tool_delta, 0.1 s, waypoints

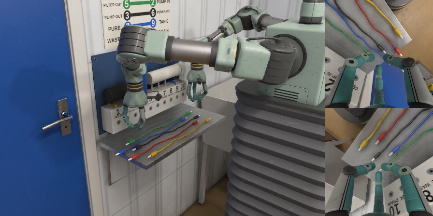R 160 520 1354, 0 100 -1, -90 1 44, 16, tips 0 -18 146, 13 7 145, -13 7 145. L -104 520 1065, 1 100 0, 57 -1 -82, 23, tips 0 20 146, 17 -10 146, -17 -10 146. Base. Camera 628, 0 39 92, 100 1 0

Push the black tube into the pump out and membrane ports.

R514506528499502522507t500499501i504502502m496502501 L515493528501502477501t500501500i501500500m499500500 B500501500
